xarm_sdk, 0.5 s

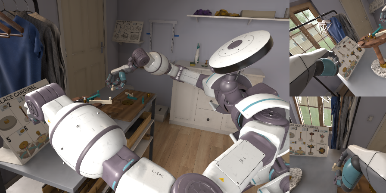R 718 -320 1029, 19 36 -91, 88 -47 0, 1, tips 24 43 132, 29 71 135, 9 56 79. L 912 201 1065, 24 -23 -94, -66 67 -33, 0, tips 45 -96 117, 40 -136 150, 7 -49 81. Base. Camera 538 864 1469, 0 -93 -37, -100 -1 4
right.set_servo_cartesian([717.9, -319.9, 1029.5, 180.0, -23.9, 61.7])
right.set_gripper_position(5)
right.move_thumb(24.2, 42.6, 132.3)
right.move_index(29.1, 71.2, 135.2)
right.move_middle(8.6, 56.3, 78.9)
left.set_servo_cartesian([911.6, 201.3, 1064.6, -160.6, 0.3, -135.4])
left.set_gripper_position(0)
left.move_thumb(44.7, -96.2, 117.1)
left.move_index(40.3, -136.2, 149.6)
left.move_middle(7.4, -49.5, 80.7)
base.move(0.0, 0.0, 0.0)

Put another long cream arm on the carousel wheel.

right.set_servo_cartesian([761.9, -203.5, 1076.9, 179.6, -25.3, 60.0])
right.set_gripper_position(0)
right.move_thumb(27.6, 55.1, 127.2)
right.move_index(30.0, 58.4, 128.0)
right.move_middle(8.6, 56.4, 78.9)
left.set_servo_cartesian([911.9, 201.3, 1064.2, -160.5, 0.3, -135.4])
left.move_thumb(44.6, -95.9, 116.9)
left.move_index(40.2, -136.4, 149.5)
left.move_middle(7.4, -49.5, 80.6)
